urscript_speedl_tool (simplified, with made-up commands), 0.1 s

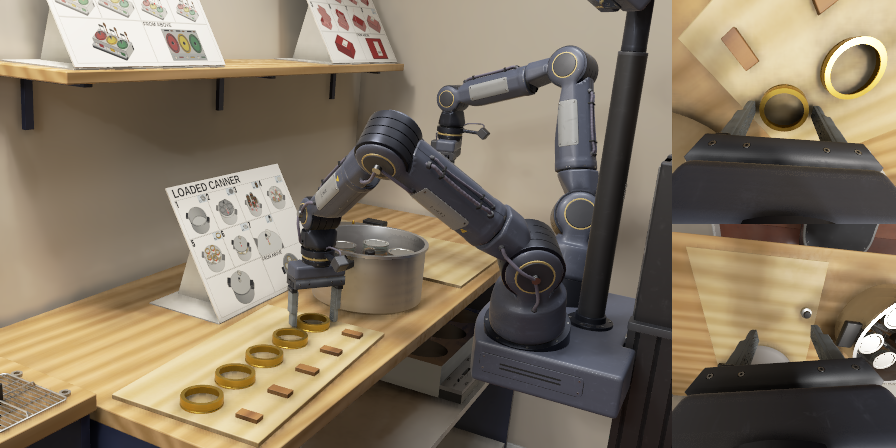R 311 381 1937, 0 100 0, -33 0 -94, 76. L -7 586 1463, 0 100 0, -90 0 -44, 82. Base. Camera 613, 2 25 97, 100 -7 0

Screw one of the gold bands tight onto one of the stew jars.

right: speedl(in_tool([0.000, 0.000, 0.000, 0.00, 0.00, 0.00]), a=5)
right: rq_move(80)
left: speedl(in_tool([0.002, 0.005, 0.007, 0.01, 0.02, 0.00]), a=5)
left: rq_move(121)
set_base([0.000, 0.000, 0.00])
